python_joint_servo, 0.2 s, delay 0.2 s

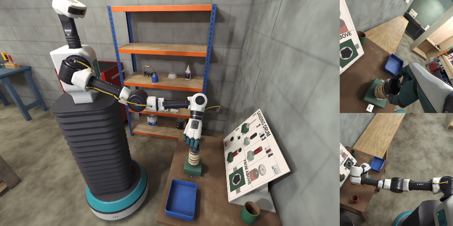R joints 59 11 34 -30 -103 102, 563 -449 164, 0 0 -100, -45 -89 0, 27, tips 15 18 124, 16 75 125, 6 44 74, -10 40 66, -21 39 60. Torso joints 411. Base. Camera 355 -982 717, 13 83 -54, 99 -16 -1
arm.servo_j([1.030, 0.194, 0.590, -0.530, -1.792, 1.785])
arm.gripper.move(0.027)
arm.move_thumb(0.015, 0.018, 0.124)
arm.move_index(0.016, 0.075, 0.125)
arm.move_middle(0.006, 0.044, 0.074)
arm.move_ring(-0.010, 0.040, 0.066)
arm.move_little(-0.021, 0.039, 0.060)
torso.move(0.411)
base.move(0.000, 0.000, 0.000)

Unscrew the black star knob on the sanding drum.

arm.servo_j([0.829, 0.216, 0.972, -0.502, -1.723, 1.385])
arm.gripper.move(0.009)
arm.move_thumb(0.017, 0.045, 0.117)
arm.move_index(0.019, 0.045, 0.116)
arm.move_middle(0.006, 0.044, 0.071)
arm.move_ring(-0.010, 0.040, 0.063)
arm.move_little(-0.020, 0.039, 0.057)
